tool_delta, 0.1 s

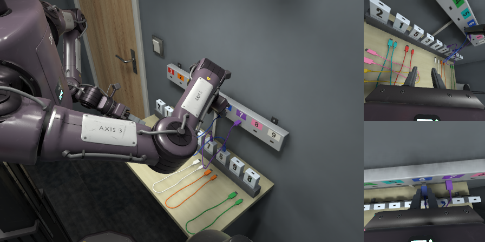R 144 579 751, 42 84 34, 63 0 -78, 15. L -166 647 773, 78 63 5, 50 -57 -65, 36. Base. Camera 796, 0 63 77, 100 0 0

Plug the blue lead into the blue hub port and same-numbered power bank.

R502499501500500500486 L500500500
